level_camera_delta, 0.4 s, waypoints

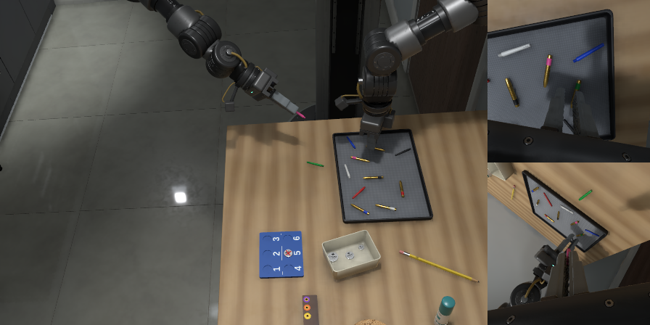R 24 954 991, 76 57 -30, -28 71 65, 4. L 225 1063 959, 0 100 0, 40 0 92, 13. Camera 1106, -8 75 65, 99 10 0

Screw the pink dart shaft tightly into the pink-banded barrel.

R500500500500500500496 L467491475500500500509
